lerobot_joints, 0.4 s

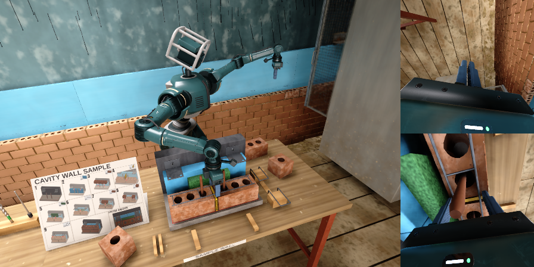R joints 114 78 -124 94 -86 79 -31, 420 -476 862, 0 0 -100, 71 -71 0, 67. L joints 127 70 -114 55 93 -106 3, 419 621 1045, -1 0 -100, -36 93 0, 5. Torso joints 327. Base. Camera 746 -1090 1555, -45 73 -51, 87 48 -7
{"right_j1.pos": 113.7, "right_j2.pos": 78.0, "right_j3.pos": -123.6, "right_j4.pos": 94.0, "right_j5.pos": -85.9, "right_j6.pos": 79.3, "right_j7.pos": -30.8, "right_grip.pos": 61, "left_j1.pos": 127.4, "left_j2.pos": 70.2, "left_j3.pos": -114.4, "left_j4.pos": 54.6, "left_j5.pos": 93.3, "left_j6.pos": -106.3, "left_j7.pos": 3.3, "left_grip.pos": 4, "t1.pos": 326.5, "forward.pos": 0.0, "left.pos": 0.0, "turn_left.pos": 0.0}

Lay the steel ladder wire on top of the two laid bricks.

{"right_j1.pos": 114.9, "right_j2.pos": 78.5, "right_j3.pos": -122.7, "right_j4.pos": 94.4, "right_j5.pos": -85.8, "right_j6.pos": 81.4, "right_j7.pos": -30.6, "right_grip.pos": 68, "left_j1.pos": 127.4, "left_j2.pos": 70.3, "left_j3.pos": -114.4, "left_j4.pos": 54.6, "left_j5.pos": 93.3, "left_j6.pos": -106.3, "left_j7.pos": 3.2, "left_grip.pos": 7, "t1.pos": 326.5, "forward.pos": 0.0, "left.pos": 0.0, "turn_left.pos": 0.0}
